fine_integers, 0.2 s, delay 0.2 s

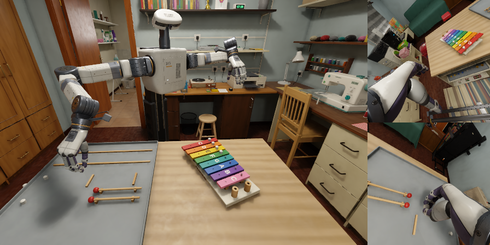R 376 -667 118, 0 -1 -100, 53 -85 1, 6, tips 16 37 125, 24 59 125, 6 56 126, -10 42 56, -22 41 51. L 450 201 309, 0 0 -100, -88 48 0, 96, tips 15 12 123, 21 -106 124, 4 -106 125, -13 -107 122, -28 -104 102. Base. Camera 974 -717 533, -65 62 -45, 69 72 -1
37645,-66676,11829,30143,8631,45,560,1551,3672,12460,2364,5870,12537,631,5595,12587,-1031,4153,5633,-2156,4075,5130,45036,20054,30866,-16046,26980,26,9600,1506,1198,12309,2110,-10565,12424,397,-10618,12530,-1255,-10691,12154,-2815,-10437,10222,0,0,0

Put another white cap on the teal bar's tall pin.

43373,-57143,11801,30181,8669,42,0,1571,4832,12060,2241,5346,12363,599,4962,12309,-1018,4347,5549,-2150,4168,5038,45045,20060,30864,-16047,26983,13,9600,1502,1196,12309,2112,-10564,12424,396,-10617,12531,-1257,-10692,12154,-2817,-10436,10223,9,10,6
